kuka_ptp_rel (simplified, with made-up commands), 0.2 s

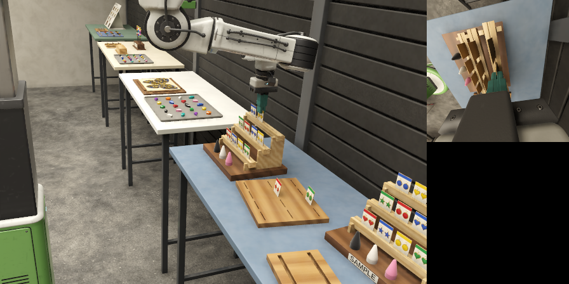R joints 14 81 -101 106 78 -82 3, 776 277 196, 0 0 -100, 100 0 0, 1. Torso joints 589. Base. Camera 50 -1043 671, 35 86 -38, 93 -36 5

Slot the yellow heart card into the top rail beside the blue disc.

PTP_REL {A1 -0.04, A2 -0.01, A3 0.00, A4 -0.08, A5 0.01, A6 -0.01, A7 -0.03}
GRIP(13.8)
